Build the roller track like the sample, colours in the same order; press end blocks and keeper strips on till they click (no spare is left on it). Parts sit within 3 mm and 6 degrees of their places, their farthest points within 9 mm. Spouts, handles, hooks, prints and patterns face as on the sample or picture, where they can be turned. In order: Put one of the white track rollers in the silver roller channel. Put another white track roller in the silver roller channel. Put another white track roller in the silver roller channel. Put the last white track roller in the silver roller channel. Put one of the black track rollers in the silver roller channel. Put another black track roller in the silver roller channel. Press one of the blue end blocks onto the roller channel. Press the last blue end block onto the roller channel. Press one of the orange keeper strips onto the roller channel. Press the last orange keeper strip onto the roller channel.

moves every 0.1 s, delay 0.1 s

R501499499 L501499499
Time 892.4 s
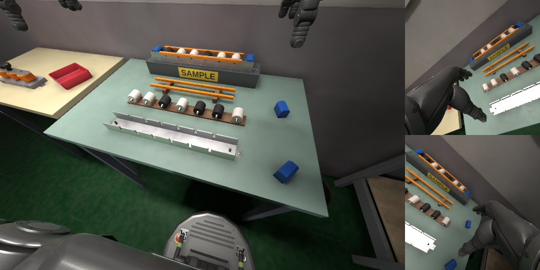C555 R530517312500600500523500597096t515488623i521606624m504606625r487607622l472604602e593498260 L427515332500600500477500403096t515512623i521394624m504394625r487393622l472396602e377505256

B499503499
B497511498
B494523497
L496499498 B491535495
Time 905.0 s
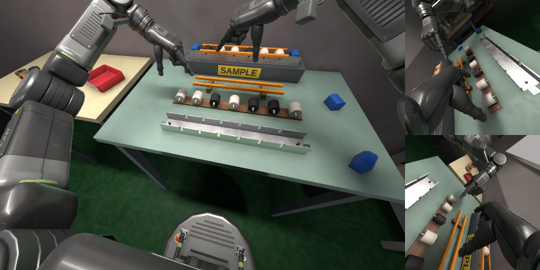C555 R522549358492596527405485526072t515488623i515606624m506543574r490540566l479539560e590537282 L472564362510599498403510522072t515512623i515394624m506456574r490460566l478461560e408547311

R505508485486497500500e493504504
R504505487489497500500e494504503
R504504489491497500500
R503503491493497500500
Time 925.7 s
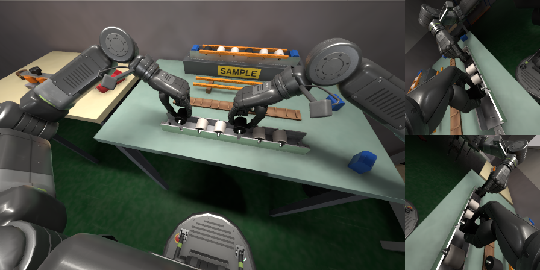C555 R524579315491600503403491522020t516522624i516569625m507545563r489543556l478542551e611557267 L478579326509600497403510523019t515478624i515432625m507456563r490458556l478458551e389557298

R502504499 L502504498
R501510499 L501510499
R501515499 L501515499
R501516499 L500516499
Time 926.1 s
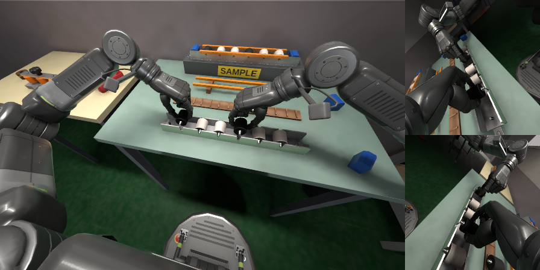C555 R524581315491600503403491522020t516522624i516569625m507545563r489543556l478542551e611558267 L478581326509600497403509523019t515478624i515432625m507456563r490458556l478458551e389558298

R501515499 L500515499
R500511499 L500511499
R500506498500500501500 L501505499
hold
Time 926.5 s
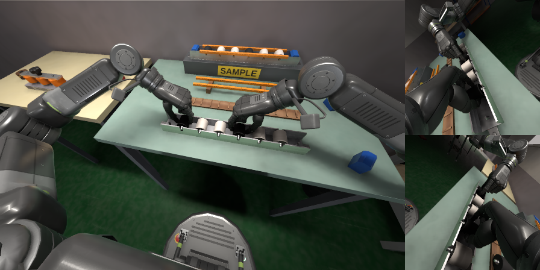C555 R524588316491600503403491522020t516522624i516569625m507545563r489543556l478542551e612562266 L478587326509600497403509523019t515478624i515432625m507456563r490458556l478458551e388561297

L500499498
R500499499
hold
Rt501508498i501492498 Lt501491498i501509498
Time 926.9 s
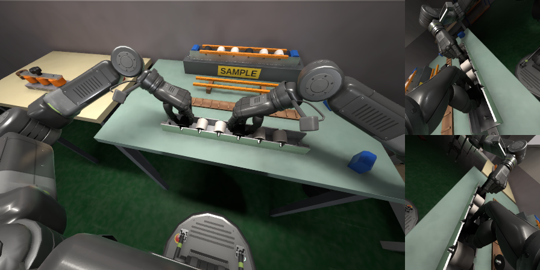C555 R524588315490599503403490522020t516522624i516569625m507545563r489543556l478542551e612563265 L478588326509600497403510523019t515478624i515432625m507456563r490458556l478458551e388561297

Rt500501500i500500501 Lt499500500i500501500
R501497499t500499500i500501500 L501497500t500501500i500499500
R501496499t500499500i500501500 L501495500t500501500i500498500
R501488499t500498500i500502499 L501494499t500501500i500498500
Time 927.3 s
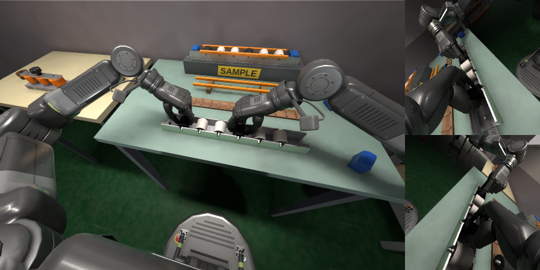C555 R524588315490599503403490522022t516520624i516571626m507545563r489543556l478542551e612562265 L478587326509600497403509523022t515480624i515430626m507456563r490458556l478458551e388561297

R501476499t500498500i500502500 L500494498t500502500i500498500
R507467496500501500500t500496500i500506500m500499504r500500503l500499503e504481500 L500495498t500504500i500494500m500501504r500501504l500501501
R520465492500504499500m500500506r500499504 L500495499t500502500m500501506l501503503e501495502
R534474488500507500500t499498500i499504500m500500506r500498507l501498506 L501494499m499499507r500501507l501502505
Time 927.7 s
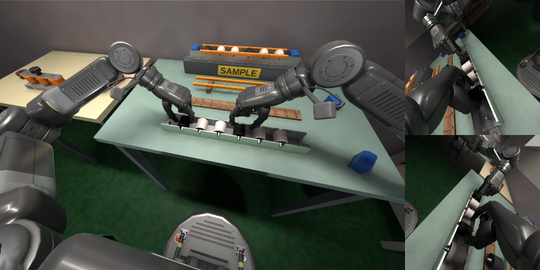C555 R528576314491600503404491525028t516517624i516576625m507544567r490542558l478541553e614555264 L478585326509600497403510523027t515483624i515424626m507457566r490459559l478460553e388560297

R544485485500510500500m500500506l501499503 L501492499m499500506l500501503
R550496482499512500500m500499505r500500503l500500503 L501492499m500500505r500500504l500500502
R552499482499512500500r500500502l500500502 L501491499l500500502
R552500482499511499500r500500502 L500491499m500500502r500500502
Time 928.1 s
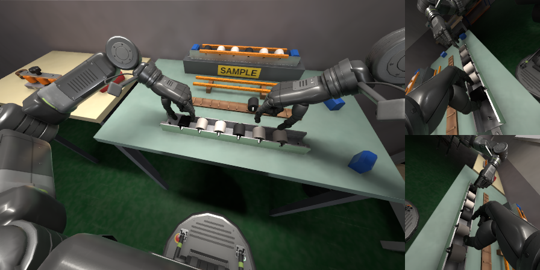C555 R544573309491600504408490537029t515516624i515578626m507544573r490541563l478540557e622554253 L478583326509600498403510523028t515483624i515423626m506457573r490460564l478461556e388558297

R551499482499511499500 L500491499l501500502
R552499482499511499500m500500501r500500502l501500501e517494449 L500491499
R552499482500511500500e513493448 L500491499l501500502
R551499482500511500500e509493450 L500491500l500500501
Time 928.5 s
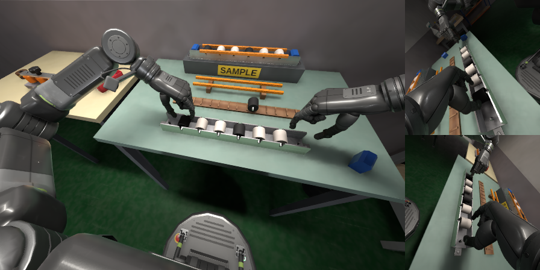C555 R568573301492600505416491553029t515516624i515578626m507544574r490541566l479540559e632553226 L478579326509600497403509523028t515483624i515423626m506457574r490460566l479461559e389557298

R551499482499512499500l500499501 L499491500
R551499482499512499500 L499492499
R551499482499511499500 L499492499
R550500482500511499500 L500493499
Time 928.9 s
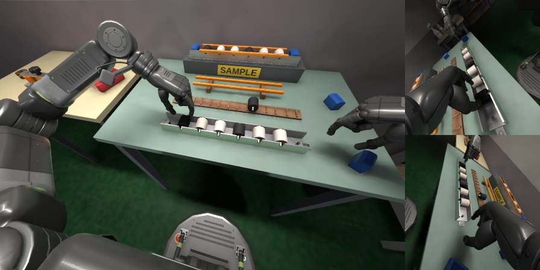C555 R589573294494600505426492566029t515516624i515578626m507544574r490541566l478539560e633550207 L478576326509600497403509523028t515483624i515423626m506457574r490460566l479461559e389556299

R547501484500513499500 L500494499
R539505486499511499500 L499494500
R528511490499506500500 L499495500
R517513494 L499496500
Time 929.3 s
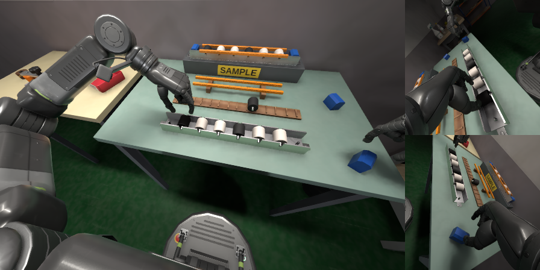C555 R606575289495600505436493576029t515516624i515578626m507544574r490541566l478539560e632547195 L478574326509600497403509523028t515483624i515423626m506457574r490460566l479461559e390555300

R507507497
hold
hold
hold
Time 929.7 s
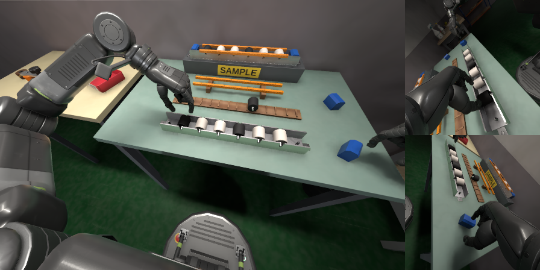C555 R608577288495600505436493576029t515516624i515578626m507544574r490541566l478539560e631547194 L478573326509600497403509523028t515483624i515423626m506457574r490460566l479461559e390555300

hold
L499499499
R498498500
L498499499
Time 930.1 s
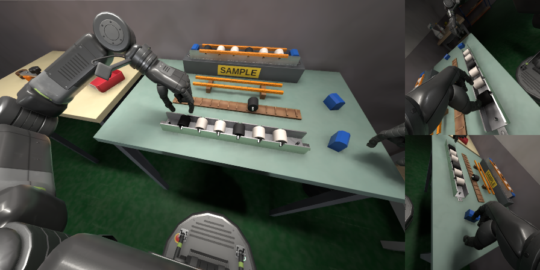C555 R608577288495600505436493576029t515516624i515578626m507544574r490541566l478539560e631547194 L478573326509600497403509523028t515483624i515423626m506457574r490460566l479461559e390555300

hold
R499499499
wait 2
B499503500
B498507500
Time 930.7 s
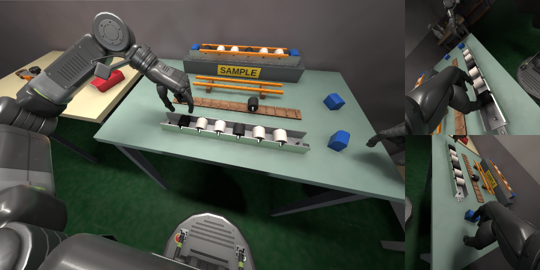C555 R607577288495600505436493576029t515516624i515578626m507544574r490541566l478539560e631547194 L478573326509600497403509523028t515483624i515423626m506457574r490460566l479461559e390555299

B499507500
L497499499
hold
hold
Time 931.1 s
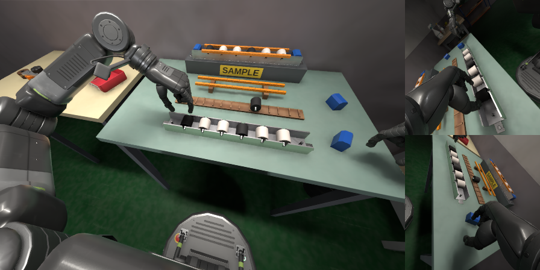C555 R608577288495600505436493576029t515516624i515578626m507544574r490541566l478539560e632547194 L478573326509600498403510523028t515483624i515423626m506457574r490460566l479461559e390555299

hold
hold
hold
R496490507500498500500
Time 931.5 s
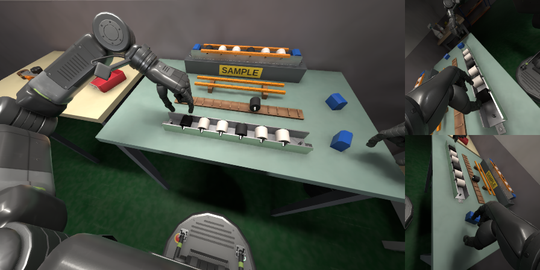C555 R607577288495600505436493576029t515516624i515578626m507544574r490541566l478539560e631547194 L478573326509600497403509523028t515483624i515423626m506457574r490460566l479461559e389555299

R493484516500496500500
R488486530501490499500
R485495538501486499500
R486507534500488499500
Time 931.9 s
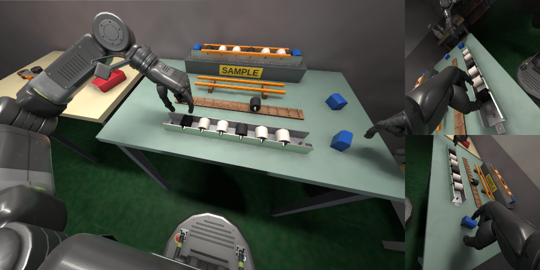C555 R605573295495600505431493572029t515516624i515578626m507544574r490541566l478539560e633550204 L478573326509600498403509523028t515483624i515423626m506457574r490460566l479461559e390555300

R490514524500493499500
R495511510
hold
hold
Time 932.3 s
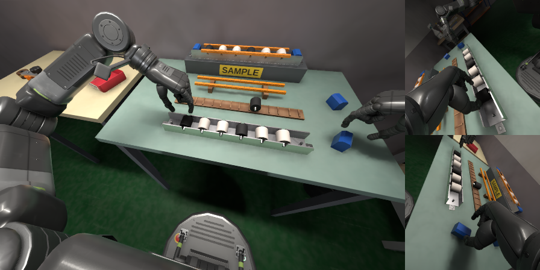C555 R601577305495600504423494563029t515516624i515578626m507544574r490541566l478539560e633553217 L478573326509600497403509523028t515483624i515423626m506457574r490460566l479461559e389555299

hold
hold
hold
hold
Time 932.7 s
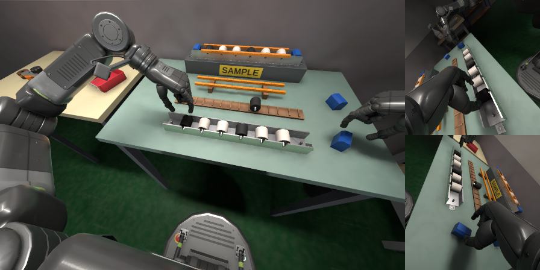C555 R601577305495600505423493563029t515516624i515578626m507544574r490541566l478539560e633553217 L478573326509600497403509523028t515483624i515423626m506457574r490460566l479461559e389555299

R499507500t500505500i500495500
R500515500
R500521500500501501500i500494500
R500521499t500504500i500494500
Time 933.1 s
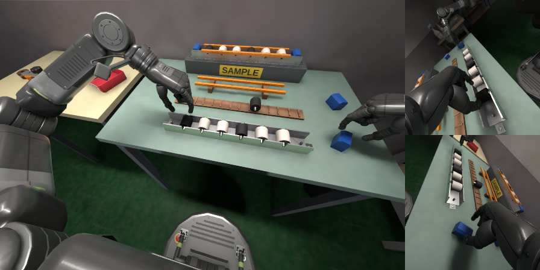C555 R601582305495600505423493563023t515520624i515573626m507544574r490541566l478539560e633555216 L478573326509600497403509523028t515483624i515423626m506457574r490460566l479461559e390555299

R499517499i500494500
R499512499t500503500i500494500
Rt500504500i500494500
Rt500499500i500496500
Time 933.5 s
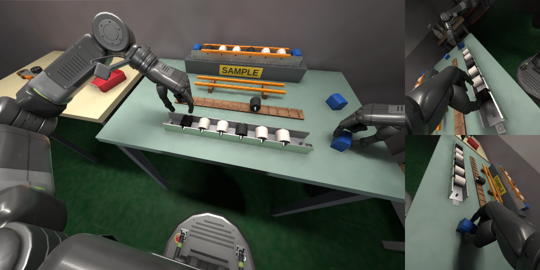C555 R601588305494600505423492564017t515523624i515567626m507544574r490541566l478539560e633555215 L478573326509600497403509523028t515483624i515423626m506457574r490460566l479461559e389555299

Rt501509498i502489497m500500499r500500499l501501499
R500500499t502521494i504479492m500500497r500500497l501500497
Rt503530490i505472488l501500497
Rm500500497r500500497l501500497
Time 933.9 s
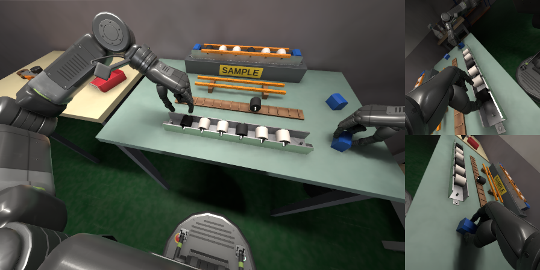C555 R601588305494600505423493564014t515524624i516564625m507544572r490540564l479539558e633555215 L478573326509600497403509523028t515483624i515423626m506457574r490460566l479461559e390555299

Ri504472488m500500497r500500497l501501497
Rm500500497
Rm500500497r500500497l500500498
R499492499m500500497l500500498
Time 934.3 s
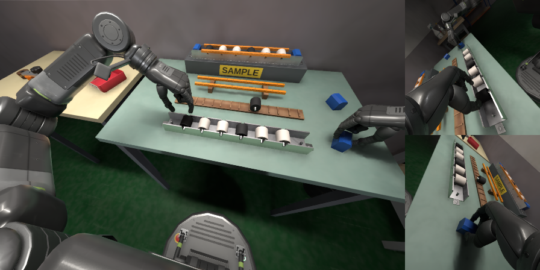C555 R601588305494600505423493564014t515525624i518564625m507544569r490540561l479540555e633555215 L478573326509600497403509523028t515483624i515423626m506457574r490460566l479461559e390555299

R499478499m500500497r500501497l500500498
R494465499501498499500
R485461499501496499500t505529490m500500497r500501498l500501498
R475468499502492499500e499494516
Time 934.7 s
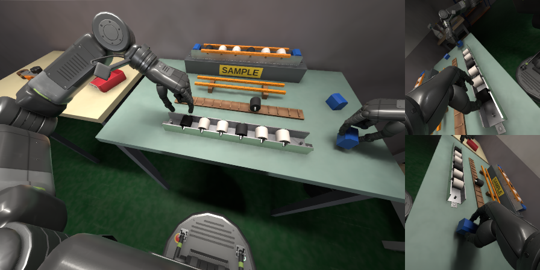C555 R601581305495600505423493563014t514525624i518564625m507544566r490541558l479540553e633555216 L478573326509600497403509523028t515483624i515423626m506457574r490460566l479461559e389555299

R469481499502486499500
R464491498503482498500t506529490m500501499r500501499l500501499
R459496498504481498500
R460499498504482498500
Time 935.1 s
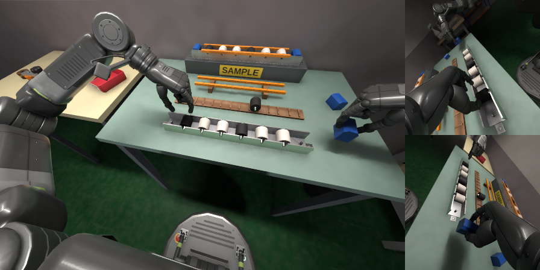C555 R587573305496600508411493546014t516525624i518564625m507544563r490542557l478541551e632554225 L478573326509600497403509523028t515483624i515423626m506457574r490460566l479461559e389555299

R464500498504482499500
R471503498503485499500
R476509498502490499500
R483511499
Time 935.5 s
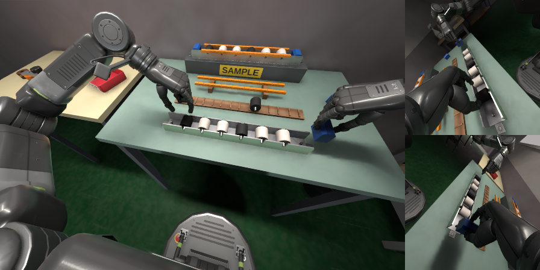C555 R575573305496599512404493526014t517525624i518564625m507545563r490542556l478542551e631556231 L478573326509600497403509523028t515483624i515423626m506457574r490460566l479461559e390555299

R491506499500499501500
hold
hold
hold
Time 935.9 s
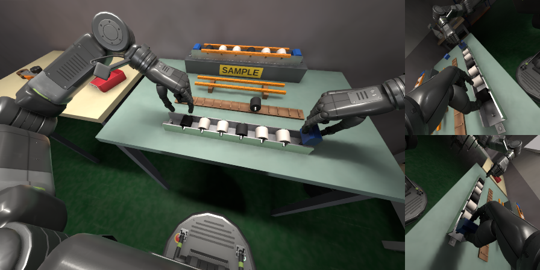C555 R570576304495599512403493522014t517525624i518564625m507545563r490542556l478542551e630557233 L478573326509600497403509523028t515483624i515423626m506457574r490460566l479461559e390555299

hold
hold
R501499499t505529490r499501499
hold
R501499499500500499500
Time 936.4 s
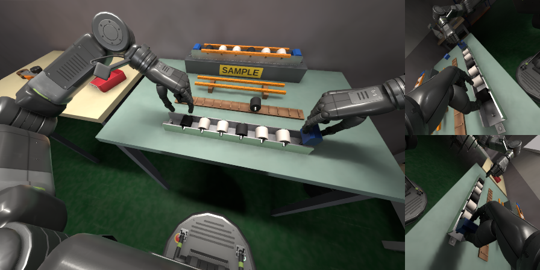C555 R570576304495599512403493522014t518525624i518564625m507545563r490543556l478542550e630557233 L478573326509600497403509523028t515483624i515423626m506457574r490460566l479461559e390555299

hold
hold
hold
R499498500502501498500
R499498501504503496500
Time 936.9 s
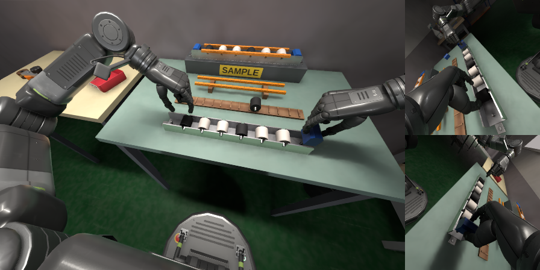C555 R571576305496599512403493522014t519525624i518564625m507545563r489543556l478542550e630557233 L478573326509600497403509523028t515483624i515423626m506457574r490460566l479461559e390555299

R500501500503502496500
R500506499501501498500e501498497
R499506497
R499503496
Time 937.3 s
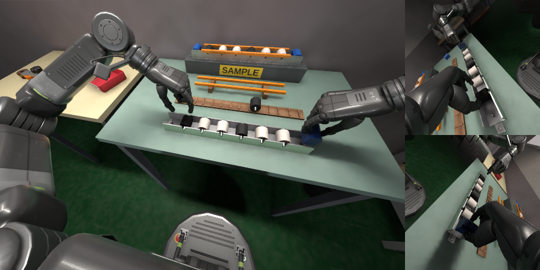C555 R571578305501599515403497524014t519525624i518564625m507545563r489543556l478542550e630556232 L478573326509600497403509523028t515483624i515423626m506457574r490460566l479461559e390555299

R499503498496500501500
R500504501493500502500
R500508503492500502500
R501510503494500501500
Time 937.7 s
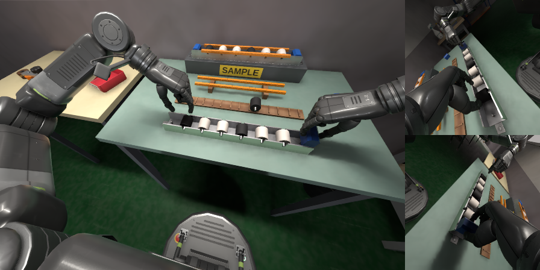C555 R571580305499599510403497525014t518525624i518564625m507545563r489543556l478542550e630557233 L478573326509600497403509523028t515483624i515423626m506457574r490460566l479461559e390555299

R500512501
R500512500
R500511499
R500508499
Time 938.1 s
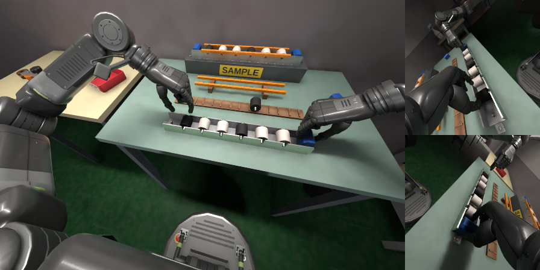C555 R571585305498600505403497525014t519525624i518564625m507545563r489543556l478542550e629558235 L478573326509600497403509523028t515483624i515423626m506457574r490460566l479461559e390555299

R500504499
hold
hold
R500503499
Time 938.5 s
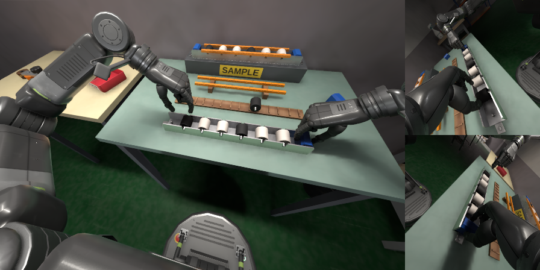C555 R571587305498600505403497525014t519525624i518564625m507545563r489543556l478542550e630559234 L478573326509600497403509523028t515483624i515423626m506457574r490460566l479461559e390555299

R500507499
R500511499
R501513499
R501516499t499529490
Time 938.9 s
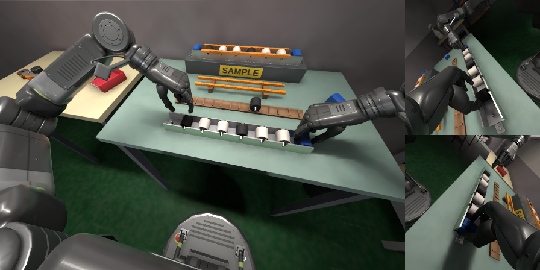C555 R571588306498600506403497525014t519525624i518564625m507545563r489543556l478542550e630560234 L478573326509600498403509523028t515483624i515423626m506457574r490460566l479461559e390555299

R501518499
hold
hold
hold
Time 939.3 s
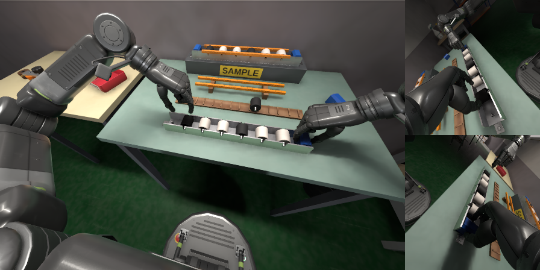C555 R571588306498600506403497525014t518525624i518563625m507545563r489543556l478542550e630560235 L478573326509600498403510523028t515483624i515423626m506457574r490460566l479461559e390555300

R501509500
R501502500
R501499500
R501497499
R501497499
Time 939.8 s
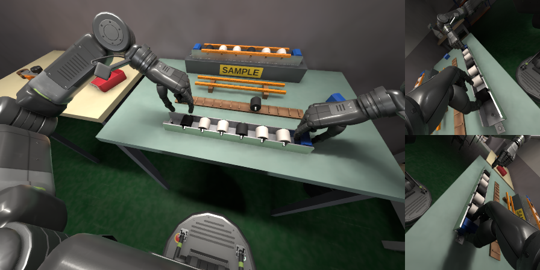C555 R571587305498600505403497525015t518524624i518564625m507545563r489543556l478542550e630560234 L478573326509600497403509523028t515483624i515423626m506457574r490460566l479461559e390555299

R501497499
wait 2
R501499500t500522494i501478492
R501500500t500508499i500492498
R501501500t500499500i501500500
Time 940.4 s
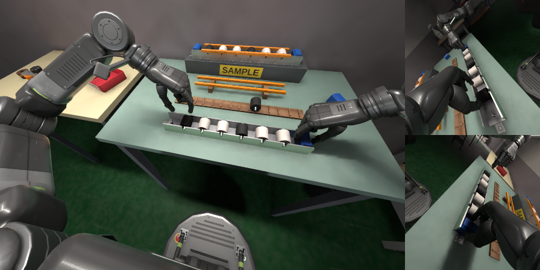C555 R571587305498600505403497525015t518525624i517564625m507545563r489543556l478542550e630560234 L478573326509600498403509523028t515483624i515423626m506457574r490460566l479461559e390555299

Rt500499500i501501500
R500499500t500498500i501501500
R500495499t499498500i500501500
R500482499t499495500i500505500m500500502r500499501l500499501e500492503 L497499500
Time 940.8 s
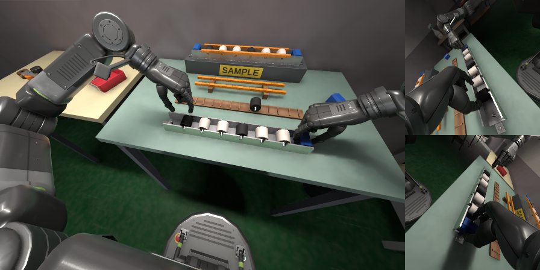C555 R571587306498600505403497525018t518522624i518567626m507545563r489543556l478542550e629560234 L478573326509600497403509523028t515483624i515423626m506457574r490460566l479461559e390555299

R502470501t498493500i498511500m500499506r500499502l501497503e500488505 L495499500
R507465506500503500500r500498506l500499504 L492499500
R512471510500507500500t498497500i497505500m500500506r500499504l501499503 L492500501
R511481509500512501500m499500506l501500506 L491499502
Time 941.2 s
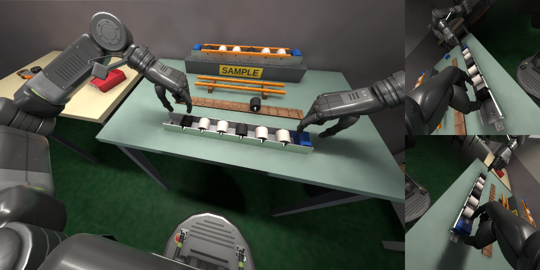C555 R573577307499600505404497527029t516516624i517577626m507544568r490541560l478540554e629555237 L476573326509600498403509523028t515483624i515423626m506457574r490460566l479461559e388555298

R507491506501517501500r501498503 L490499502
R506496504501519500500r501498503 L488499501
R506497504501520500500m500500501r500499503 L486499501
R507498506501519500500l500500501 L486499502
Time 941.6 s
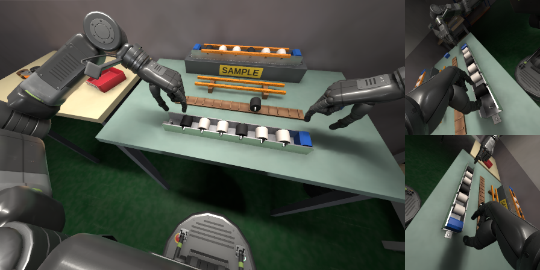C555 R576573310499600506411496546030t515515624i515578626m506544574r490539563l479539559e630554234 L472573327509600497403510523028t515483624i515423626m506457574r490460566l479461559e386555296

R509499507501520500500 L486499503
R510499508500520500500r500501501 L486499503
R511499509500520501500r500501501 L486499502
R511499509501519501500r500501501 L486499502
